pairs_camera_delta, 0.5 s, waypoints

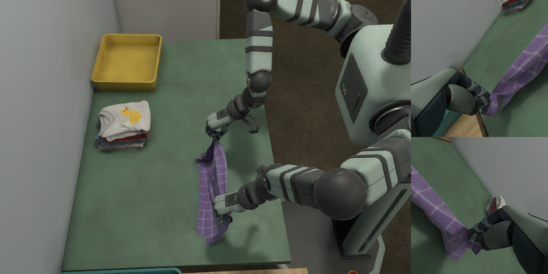R 32 1 1312, -8 62 78, -99 1 -11, 0, tips 12 31 105, 18 42 106, 4 43 105, -11 39 102. L 49 215 1143, -8 62 78, 100 5 6, 0, tips 12 -33 103, 18 -40 105, 3 -39 105, -10 -38 102. Base. Camera 1920, -1 -62 -79

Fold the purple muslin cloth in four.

R: position x=+42 y=+25 z=+35 rotation rx=+0.5 ry=+2.0 rz=-1.6 thumb thumb_x=+5 thumb_y=+34 thumb_z=-19 index index_x=-3 index_y=-19 index_z=-10 middle middle_x=+1 middle_y=-10 middle_z=-6 ring ring_x=+0 ring_y=+0 ring_z=+0 | L: position x=+42 y=+25 z=+34 rotation rx=+0.1 ry=+1.7 rz=-1.4 thumb thumb_x=+5 thumb_y=-29 thumb_z=-16 index index_x=-4 index_y=+18 index_z=-10 middle middle_x=+2 middle_y=+11 middle_z=-6 ring ring_x=+0 ring_y=-1 ring_z=+0 | base forward=+0 left=+0 turn_left=+0.0
